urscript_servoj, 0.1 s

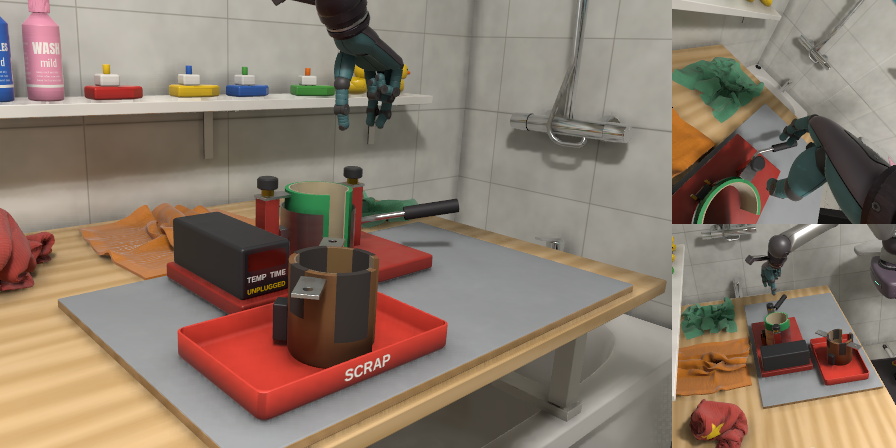R joints -36 49 -9 54 -29 89 109, 617 217 230, 0 0 -100, 25 -97 0, 60, tips 14 9 124, 24 84 125, 6 84 126, -10 40 65, -22 40 58. Torso joints 685. Camera -112 792 324, 78 -57 -26, -59 -81 4
servoj([-0.6303, 0.8470, -0.1524, 0.9399, -0.5031, 1.5480, 1.8945])
rq_move(94)
set_thumb([0.014, 0.009, 0.124])
set_index([0.024, 0.084, 0.125])
set_middle([0.006, 0.084, 0.126])
set_ring([-0.010, 0.040, 0.065])
set_little([-0.022, 0.040, 0.058])
set_torso([0.685])

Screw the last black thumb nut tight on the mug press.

servoj([-0.6285, 0.5882, -0.0910, 1.2527, -0.6143, 1.3155, 1.6785])
set_thumb([0.015, 0.009, 0.124])
set_index([0.024, 0.085, 0.125])
set_middle([0.007, 0.084, 0.126])
set_ring([-0.010, 0.040, 0.066])
set_little([-0.021, 0.039, 0.059])
set_torso([0.684])
